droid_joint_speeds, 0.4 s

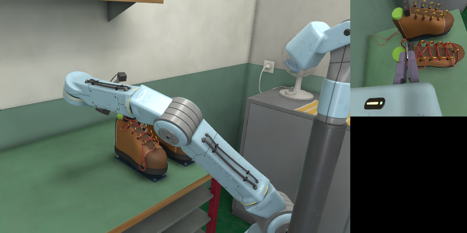R joints -52 43 -48 59 -69 117 -119, 594 138 224, 9 -86 -50, -99 -5 -10, 5. Torso joints 340. Base. Camera -193 708 563, 64 -68 -36, -71 -70 5

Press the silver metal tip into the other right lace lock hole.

[0.37, -0.64, 0.51, -0.11, 1.03, -0.47, 0.37, 1.00, 0.000, 0.000, 0.000, 0.000]
